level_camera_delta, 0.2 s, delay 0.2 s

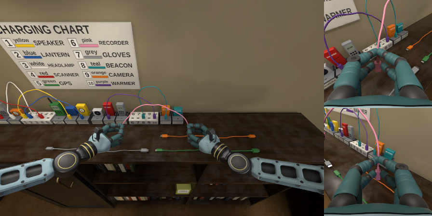R 127 463 356, -55 21 81, 79 -18 58, 0, tips 19 -3 131, 19 6 132, -19 11 131, -19 -11 131. L -186 461 355, 51 26 82, 80 21 -56, 0, tips 18 4 131, 19 -6 131, -19 -13 131, -19 13 131. Base. Head 0 43. Camera 572, 0 68 73, 100 0 0

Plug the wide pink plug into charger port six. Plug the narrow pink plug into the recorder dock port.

R459498504514549522500t500528480i500459465m500461470r500539470 L474498505516450476501t500472480i500540466m500540471r500460471 B500500500 E500500
